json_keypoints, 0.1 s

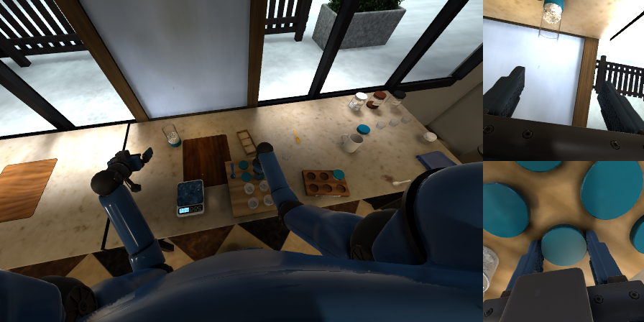R 540 -200 29, 0 0 -100, 71 -71 0, 57. L 576 330 312, 85 0 -53, 0 100 0, 94. Base. Head -10 57. Camera 99 -12 894, 53 -10 -84, -18 -98 0
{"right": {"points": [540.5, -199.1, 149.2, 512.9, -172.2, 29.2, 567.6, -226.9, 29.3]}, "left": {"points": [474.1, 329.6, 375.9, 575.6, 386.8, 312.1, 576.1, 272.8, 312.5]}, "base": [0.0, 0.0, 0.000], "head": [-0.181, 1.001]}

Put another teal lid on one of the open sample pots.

{"right": {"points": [540.8, -199.3, 149.6, 516.8, -175.7, 29.6, 564.3, -223.3, 29.6]}, "left": {"points": [474.0, 329.5, 376.0, 575.6, 386.7, 312.3, 576.0, 272.7, 312.6]}, "head": [-0.181, 1.000]}
